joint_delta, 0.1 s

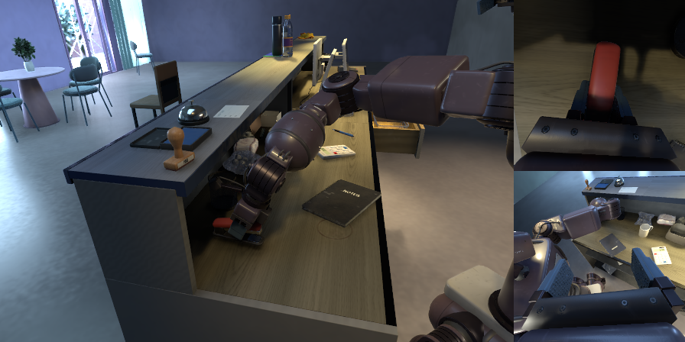R joints 73 50 -1 134 -70 74 19, 381 -85 530, 5 92 -39, 100 -8 -5, 94. L joints 91 30 130 103 128 66 -86, 403 697 56, 32 30 -90, 68 -73 0, 33. Torso joints 226. Camera -241 932 550, 82 -37 -44, -43 -90 -4

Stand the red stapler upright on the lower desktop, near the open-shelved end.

R499500501500501500500500 L516474510595527511486467
